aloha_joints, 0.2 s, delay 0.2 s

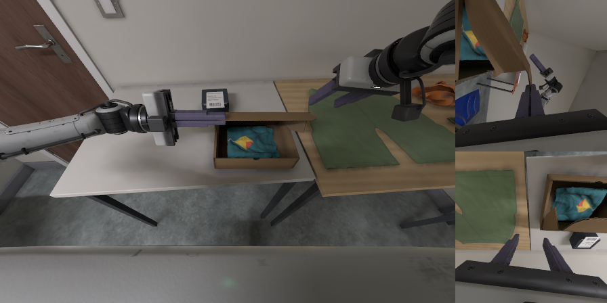R joints 130 64 -121 122 -103 66 66, 517 -283 215, 58 1 -82, 7 100 6, 65. L joints 73 57 -92 107 2 40 4, 425 17 233, 1 -100 0, 39 0 92, 2. Torso joints 329. Base. Head 0 54. Camera 143 0 488, 58 0 -81, 0 -100 0
[1.282, 1.003, -1.599, 1.874, 0.027, 0.694, 0.070, 0.02, 2.262, 1.119, -2.113, 2.134, -1.805, 1.150, 1.149, 0.51, 0.329, 0.000, 0.000, 0.000, 0.001, 0.949]

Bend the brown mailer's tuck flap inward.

[1.152, 1.008, -1.518, 1.885, -0.040, 0.689, -0.239, 0.01, 2.170, 0.970, -2.104, 1.937, -1.755, 1.078, 1.085, 0.59, 0.329, 0.000, 0.000, 0.000, -0.001, 0.947]
